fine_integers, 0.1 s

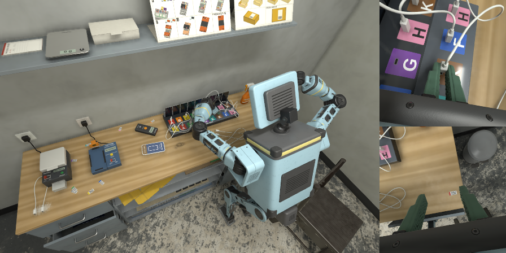R 432 -346 1106, 26 1 -97, -1 -100 -1, 55. L 626 28 872, 0 -64 -77, -100 -1 1, 10. Base. Camera -227 762 2036, 54 -30 -78, -41 -91 6
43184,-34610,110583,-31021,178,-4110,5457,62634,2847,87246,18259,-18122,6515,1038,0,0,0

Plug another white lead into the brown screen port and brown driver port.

43192,-34620,110571,-31025,179,-4108,5457,62573,3168,87107,17839,-17862,6879,3,2,7,-1
